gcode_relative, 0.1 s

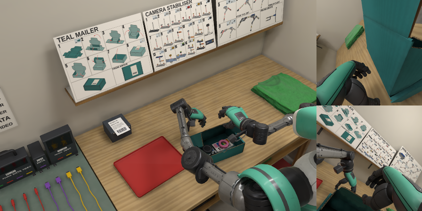R 447 57 1132, 57 1 -82, 82 0 57, 25, tips 15 27 124, 21 67 125, 4 67 125, -13 67 122, -27 70 109. L 624 85 937, 12 0 -99, -2 100 0, 68, tips 15 -5 124, 21 -89 126, 4 -89 125, -12 -89 122, -27 -90 109. Base. Camera -273 661 2019, 69 -29 -66, -40 -92 -2

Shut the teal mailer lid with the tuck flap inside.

T1 G91 G1 X0.6 Y-0.6 Z-7.5 A-0.3 B-1.0 C0.3 S19.5
T1 M100 (thumb) 0.0 3.7 -1.0
T1 M100 (index) 0.0 -2.1 -0.5
T2 G91 G1 X-1.0 Y0.7 Z-5.9 A0.1 B0.2 C0.2 S68.7
